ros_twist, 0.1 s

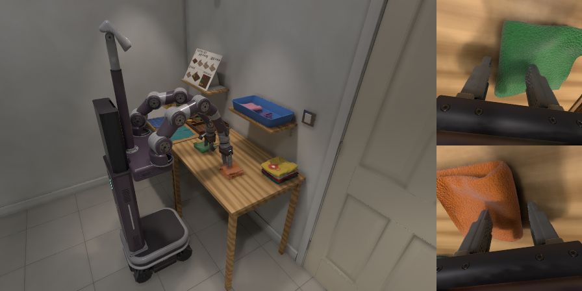R 495 -207 39, 5 -20 -98, 0 98 -20, 54. L 495 44 40, 3 21 -98, -3 98 20, 52. Base. Camera -291 -1288 951, 47 72 -50, 84 -54 2

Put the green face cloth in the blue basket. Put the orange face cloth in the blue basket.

right_twist: {linear: {x: 0.000, y: -0.003, z: -0.032}, angular: {x: -0.03, y: 0.04, z: 0.00}}
right_gripper: {position: 0.054}
left_twist: {linear: {x: -0.003, y: 0.002, z: -0.040}, angular: {x: 0.01, y: 0.01, z: 0.04}}
left_gripper: {position: 0.052}
cmd_vel: {linear: {x: 0.000, y: 0.000}, angular: {z: 0.00}}
